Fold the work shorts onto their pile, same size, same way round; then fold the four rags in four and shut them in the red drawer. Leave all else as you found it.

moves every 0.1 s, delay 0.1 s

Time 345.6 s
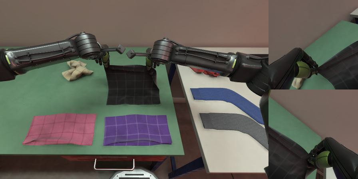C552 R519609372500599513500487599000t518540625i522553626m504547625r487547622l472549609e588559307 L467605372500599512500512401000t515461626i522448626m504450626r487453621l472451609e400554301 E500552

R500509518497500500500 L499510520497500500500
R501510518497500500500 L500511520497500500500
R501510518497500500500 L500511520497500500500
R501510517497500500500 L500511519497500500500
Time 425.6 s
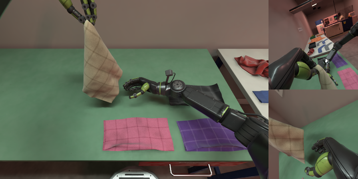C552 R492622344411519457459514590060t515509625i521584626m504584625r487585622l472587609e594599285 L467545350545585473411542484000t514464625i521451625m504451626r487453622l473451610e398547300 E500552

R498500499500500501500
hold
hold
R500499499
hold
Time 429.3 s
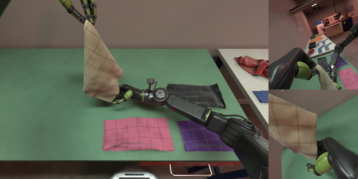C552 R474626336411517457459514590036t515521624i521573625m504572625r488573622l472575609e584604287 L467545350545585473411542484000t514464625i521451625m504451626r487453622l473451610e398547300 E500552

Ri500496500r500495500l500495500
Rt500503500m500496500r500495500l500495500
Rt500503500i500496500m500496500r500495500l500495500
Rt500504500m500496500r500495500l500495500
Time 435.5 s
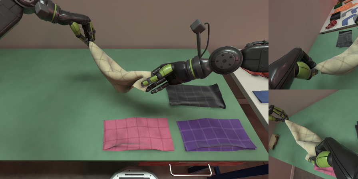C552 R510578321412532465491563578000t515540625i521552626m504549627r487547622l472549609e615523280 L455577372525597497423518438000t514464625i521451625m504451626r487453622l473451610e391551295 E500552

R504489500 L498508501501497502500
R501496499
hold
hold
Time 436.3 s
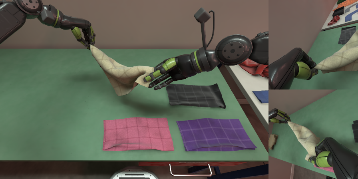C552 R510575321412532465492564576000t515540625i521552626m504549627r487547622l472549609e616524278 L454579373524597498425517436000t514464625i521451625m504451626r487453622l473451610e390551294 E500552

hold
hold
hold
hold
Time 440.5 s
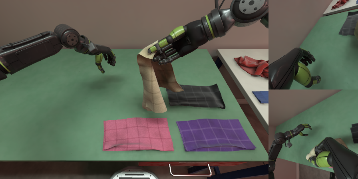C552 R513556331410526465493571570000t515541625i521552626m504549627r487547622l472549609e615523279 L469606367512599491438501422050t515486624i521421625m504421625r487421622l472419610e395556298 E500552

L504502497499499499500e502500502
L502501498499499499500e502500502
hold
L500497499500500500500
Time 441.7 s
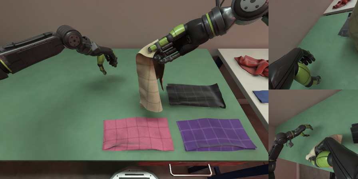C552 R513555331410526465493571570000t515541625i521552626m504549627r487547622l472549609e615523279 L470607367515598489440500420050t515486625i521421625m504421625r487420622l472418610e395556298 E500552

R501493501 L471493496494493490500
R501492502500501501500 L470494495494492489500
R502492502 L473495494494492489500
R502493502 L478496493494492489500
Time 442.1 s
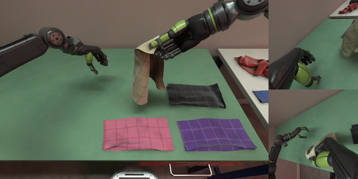C552 R513552332410526465493571570000t515541625i521552626m504549627r487547622l472549609e615523279 L459604365530594483449501414050t515486625i521421625m504421625r487420622l472418610e388558291 E500552

R502493502 L483498492494492489500
R502493502 L487499491494492488500
R502494501500501501500 L489499490495493488500
R501494501 L490500487496493488500
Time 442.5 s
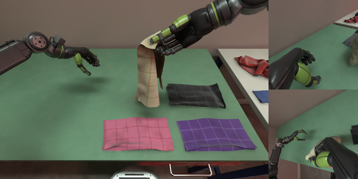C552 R514549334409525466493571570000t515541625i521552626m504549627r487547622l472549609e615522279 L451603362550584480461501408050t515486625i521421625m504421625r487420622l472418610e380562282 E500552

R502494501 L491501484496492487500
R502494501 L493502481496492487500
R502494501e498495500 L494502479497493488500e487501476
R501494501500501501500 L495502478497493488500
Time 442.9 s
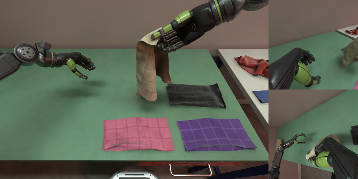C552 R515548335409525466493571570000t515541625i521552626m504549627r487547622l472549609e615522279 L448603356565574481471501404050t515486625i521421625m504421625r487420622l472418610e376564274 E500552

R501494501 L496503477496493488500
R502495501 L498503480497494490500
R502496501 L499502485498496493500
R501498500 L500501492499498496500
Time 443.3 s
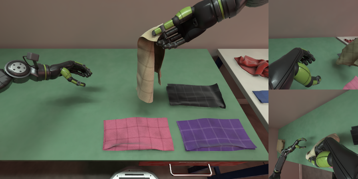C552 R515545336409524467493571570000t515541625i521552626m504549627r487547622l472549609e615521279 L447605347579559486482501402050t515486625i521421625m504421625r487420622l472418610e371564262 E500552

hold
hold
L501498499
hold
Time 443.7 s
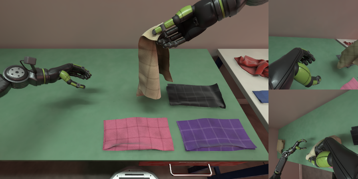C552 R515545336409524467493571570000t515541625i521552626m504549627r487547622l472549609e614521279 L447605346581557487484500401050t515486625i521421625m504421625r487420622l472418610e371564261 E500552

hold
hold
hold
hold
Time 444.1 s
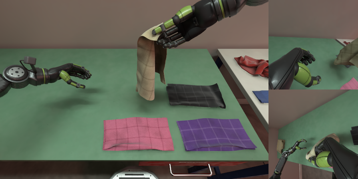C552 R515545336409524467493571570000t515541625i521552626m504549627r487547622l472549609e614521279 L447605346581558487483500401050t515486625i521421625m504421625r487420622l472418610e371564261 E500552

hold
hold
hold
hold
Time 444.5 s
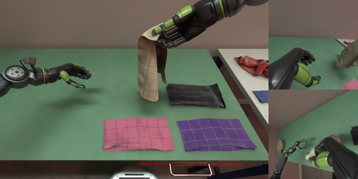C552 R515545336409524467493571570000t515541625i521552626m504549627r487547622l472549609e614521279 L447605346581558487483500401050t515486625i521421625m504421625r487420622l472418610e371564261 E500552

hold
hold
hold
hold
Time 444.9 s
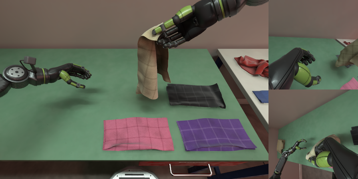C552 R515545336409524467493571570000t515541625i521552626m504549627r487547622l472549609e614521279 L447605346581558487483500401050t515486625i521421625m504421625r487420622l472418610e371564261 E500552

hold
hold
hold
hold
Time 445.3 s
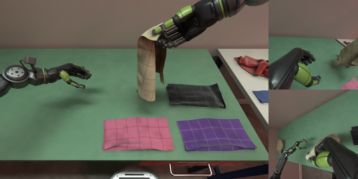C552 R515545336409524467493571570000t515541625i521552626m504549627r487547622l472549609e614521279 L447605346581558487483500401050t515486625i521421625m504421625r487420622l472418610e371564261 E500552

hold
hold
hold
hold
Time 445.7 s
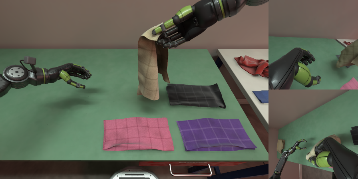C552 R515545336409524467493571570000t515541625i521552626m504549627r487547622l472549609e614521279 L447605346581558487483500401050t515486625i521421625m504421625r487420622l472418610e371564261 E500552

hold
hold
hold
hold
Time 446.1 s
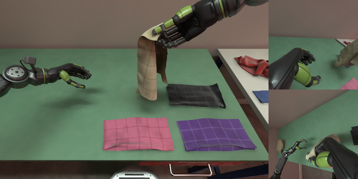C552 R515545336409524467493571570000t515541625i521552626m504549627r487547622l472549609e614521279 L447605346581558487483500401050t515486625i521421625m504421625r487420622l472418610e371564261 E500552

hold
hold
hold
hold
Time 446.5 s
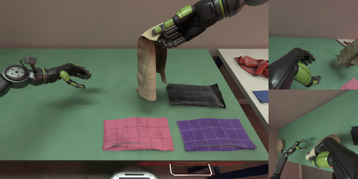C552 R515545336409524467493571570000t515541625i521552626m504549627r487547622l472549609e614521279 L447605346581558487483500401050t515486625i521421625m504421625r487420622l472418610e371564261 E500552

hold
hold
hold
hold
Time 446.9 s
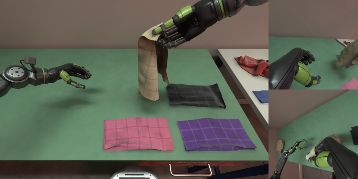C552 R515545336409524467493571570000t515541625i521552626m504549627r487547622l472549609e614521279 L447605346581558487483500401050t515486625i521421625m504421625r487420622l472418610e371564261 E500552

L508496499499503499500t500494500i500505500m500505500r500505500l500503500
L517493500499506497500
L527490500498508495500i500505500m500505500r500505500
L534488500498510494500t500496500m500501500l500504500
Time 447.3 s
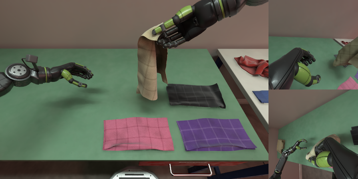C552 R515545336409524467493571570000t515541625i521552626m504549627r487547622l472549609e615521279 L452603346582555481478500403041t515481625i521425626m504425625r487425622l472420610e373566266 E500552

L537488499498512494500t500491498i500505499m500502499
L538490499498512494500t500498500i500502500m500501500e516508527
L538491498498511494500t500502500i500499500
L537492498498511494500
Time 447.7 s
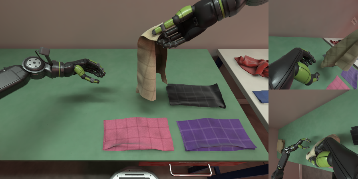C552 R515545336409524467493571570000t515541625i521552626m504549627r487547622l472549609e614521279 L467598345582546465461499408033t515476624i521429625m504427625r487426622l472424610e379570277 E500552

L537495497497512494500
L538498497497512494500
L538499496498511495500
L536499495499510497500
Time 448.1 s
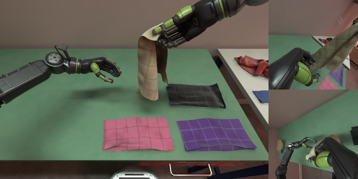C552 R515545336409524467493571570000t515541625i521552626m504549627r487547622l472549609e614521279 L482597344578538451447500415038t515479624i521426625m504427625r487426622l472424610e387575285 E500552

L530499494499508498500e520504517
L521499495499505499500
L510499497
L503500498500501500500
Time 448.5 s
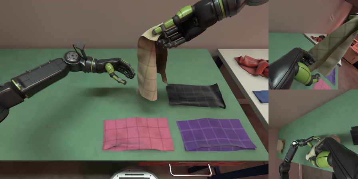C552 R515545336409524467493571570000t515541625i521552626m504549627r487547622l472549609e614521279 L494596341573534441437500422038t515480624i521426625m504427625r487426622l472424610e396578293 E500552

L500499498
hold
hold
hold
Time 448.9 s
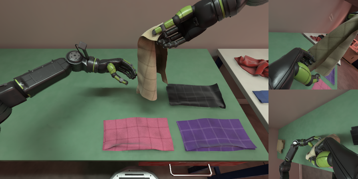C552 R515545336409524467493571570000t515541625i521552626m504549627r487547622l472549609e614521279 L495597341572534440436500423038t515480624i521426625m504427625r487426622l472424610e397578293 E500552

hold
hold
hold
hold
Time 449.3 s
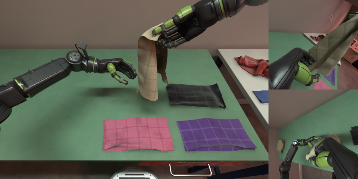C552 R515545336409524467493571570000t515541625i521552626m504549627r487547622l472549609e614521279 L495596341572534440436500423038t515480624i521426625m504427625r487426622l472424610e396578293 E500552

hold
L502500497
L504502495
L507503492
L509504490
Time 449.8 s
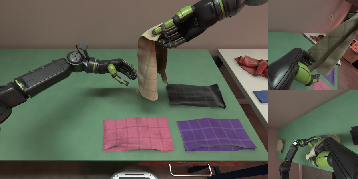C552 R515545336409524467493571570000t515541625i521552626m504549627r487547622l472549609e614521279 L496597340572534440436500423038t515480624i521426625m504427625r487426622l472424610e397578293 E500552

L511504490
L511504490
L510505490
L509505490
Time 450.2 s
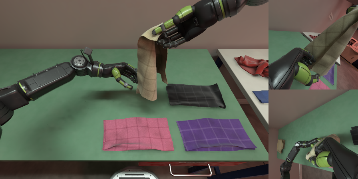C552 R515545336409524467493571570000t515541625i521552626m504549627r487547622l472549609e614521279 L500599337572534440436500423038t515480624i521426625m504427625r487426622l472424610e397580293 E500552

L508503491
L506502493
hold
hold
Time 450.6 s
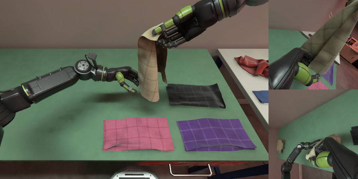C552 R515545336409524467493571570000t515541625i521552626m504549627r487547622l472549609e614521279 L504601333572534440436500423038t515480624i521426625m504427625r487426622l472424610e397581293 E500552

hold
hold
hold
hold
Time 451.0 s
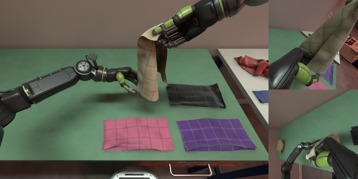C552 R515545336409524467493571570000t515541625i521552626m504549627r487547622l472549609e614521279 L504601333572534440436500423038t515480624i521426625m504427625r487426622l472424610e398581293 E500552

hold
hold
hold
hold
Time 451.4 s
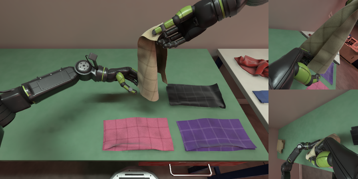C552 R515545336409524467493571570000t515541625i521552626m504549627r487547622l472549609e614521279 L504601333572534440436500423038t515480624i521426625m504427625r487426622l472424610e398581293 E500552

hold
hold
hold
hold
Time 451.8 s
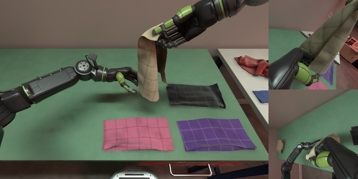C552 R515545336409524467493571570000t515541625i521552626m504549627r487547622l472549609e614521279 L504601333572534440436500423038t515480624i521426625m504427625r487426622l472424610e398581293 E500552

hold
hold
hold
hold
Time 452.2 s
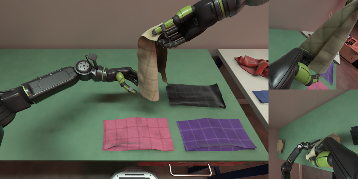C552 R515545336409524467493571570000t515541625i521552626m504549627r487547622l472549609e614521279 L504601333572534440436500423038t515480624i521426625m504427625r487426622l472424610e398581293 E500552

hold
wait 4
Lt500495500i500505500m500505500r500505500l500503500
hold
Li500505500m500505500r500505500l500503500
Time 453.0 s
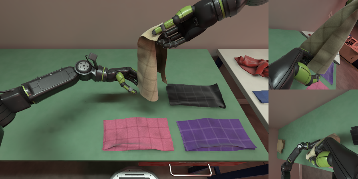C552 R515545336409524467493571570000t515541625i521552626m504549627r487547622l472549609e614521279 L504601333572534440436500423037t515479624i521427625m504428625r487427622l472424610e398581293 E500552

Lt500496500i500505500m500505500r500506500l500504500
Lt500496500i500505500m500505500r500505500l500504500
Lt500496500i500505500m500505500r500506500l500505500
Lt500496500i500505500m500505500r500506500l500506500
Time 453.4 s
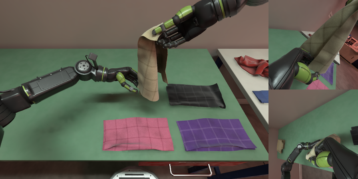C552 R515545336409524467493571570000t515541625i521552626m504549627r487547622l472549609e614521279 L504601333572534440436500423024t515473624i521434625m504435625r487434622l472429610e398581293 E500552

Lt500496500i500505500m500505500r500506500l501506500
Lt500496500i500505500m500505500r500506500l501506499
Lt500496500i500505500m500505500r500506500l500506499
Lt500496500i500505500m500505500r500506500l500506500
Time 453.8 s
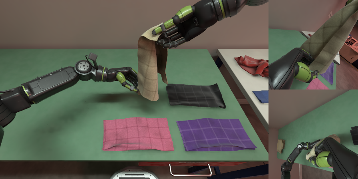C552 R515545336409524467493571570000t515541625i521552626m504549627r487547622l472549609e614521279 L504601333572534440436500423012t515468624i521441626m504441625r487442622l473437609e398581293 E500552

Lt500496500i500506500m500505500r500506500
Lt500495500i500506500m500505500r500506500l500505500
Lt499495500i500506500m500505500r500506500l500506500
Lt499495500i500506499m500505500l500506500
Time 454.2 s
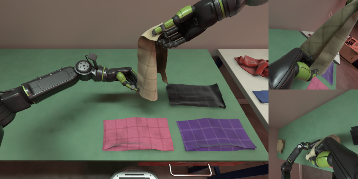C552 R515545336409524467493571570000t515541625i521552626m504549627r487547622l472549609e614521279 L504601333572534440436500423001t516463624i521447626m504447625r487450622l472444609e398581293 E500552

Lt500495500i500506499m500506500l500505500
Lt500493499l500504500
Lt500493498m500503498
Lt501486495i499507497m501505497
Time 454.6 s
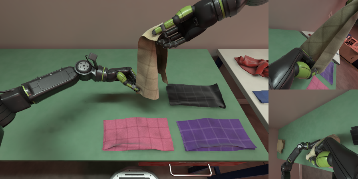C552 R515545336409524467493571570000t515541625i521552626m504549627r487547622l472549609e614521279 L504601333572534440436500423000t515463626i522450626m503450627r487453622l472449609e398581293 E500552

Lt501480493i498511496m501506496
Lt501479492i498512495
hold
hold
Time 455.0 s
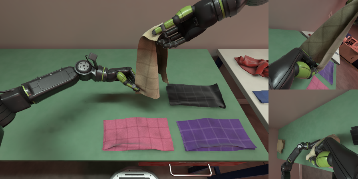C552 R515545336409524467493571570000t515541625i521552626m504549627r487547622l472549609e614521279 L504601333572534440436500423000t516462625i521450626m504451626r487453622l472451609e398581293 E500552

hold
hold
hold
hold
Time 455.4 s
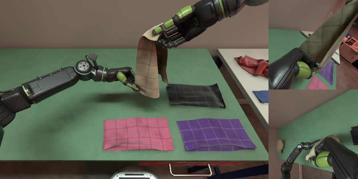C552 R515545336409524467493571570000t515541625i521552626m504549627r487547622l472549609e614521279 L504601333572534440436500423000t516461625i521449626m504451626r487453622l472451609e398581293 E500552

hold
hold
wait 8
R501499499 L494495500502498502500
R504500500500499500500 L487490500504497504500
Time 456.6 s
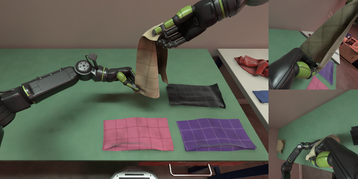C552 R515545336409524467493571570000t515541625i521552626m504549627r487547622l472549609e614521279 L504601333572534440436500423000t516461625i521449626m504451626r487453622l472451609e398581293 E500552

R506502501500498499500 L480486500507495506500
R507503502500497499500 L476483500508493507500e476473489
R507503502500497499500 L474481501509492508500
R507503502501498499500 L475481501509493508500
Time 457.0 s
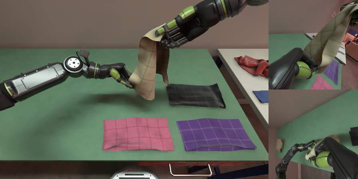C552 R518547337410525464491571570000t515541625i521552626m504549627r487547622l472549609e615523280 L495596334573547451443503418000t516461625i521449626m504451626r487453622l472451609e387569288 E500552

R506504502501498499500 L478481500509493508500
R506504503500498499500 L480481501509493508500
R505504502500497499500 L482481501508492508500
R505504501501497499500 L484482501507492509500
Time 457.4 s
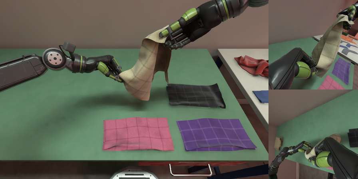C552 R521548338411526462490571570000t515541625i521552626m504549627r487547622l472549609e615524280 L486589335572560465451507413000t516461625i521449626m504451626r487453622l472451609e381561283 E500552

R504504502501497499500 L485482502507492509500
R504504502501497499500 L486482502507492509500e493477492
R504504502501497499500 L487482502506492510500
R504504502501497499500 L487482502506492510500
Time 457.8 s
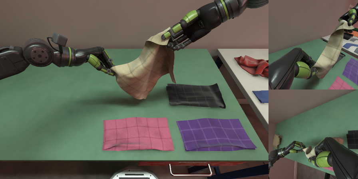C552 R523551340414528457488570570000t515541625i521552626m504549627r487547622l472549609e615526282 L479582337565574482462511408000t515461625i521449626m504451626r487453622l472451609e377549277 E500552

R503505501501497499500 L488482502506491509500
R503505501501497499500 L489482502507491509500
R503505501501497499500 L489482502507492509500
R503505501502497499500 L489482503506492509500
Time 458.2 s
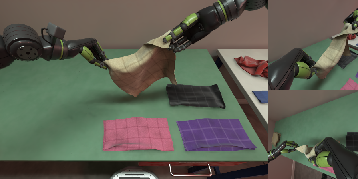C552 R524554340416529454486569571000t515541625i521552626m504549627r487547622l472549609e614527283 L474576339556582496471515405000t515461625i521449626m504451626r487453622l472451609e376545275 E500552

R502505502502497498500 L491482503506491509500
R502505502501497498500 L493483503506491509500
R502506501501497499500 L493483503506492510500
R502506501501497499500 L494483503507492510500
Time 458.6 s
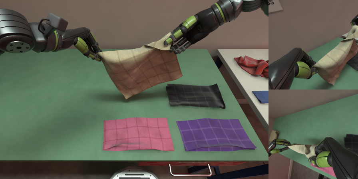C552 R525556341419532451484568571000t515541625i521552626m504549627r487547622l472549609e613528285 L469569342544589511481521404000t515461625i521449626m504451626r487453622l472451609e376541275 E500552

R502506501501497499500 L496483503507492509500
R501506501501497499500 L497483504506492509500e509484509
R500505500501497499500 L498486503505493508500
R500503500 L499490502504495505500
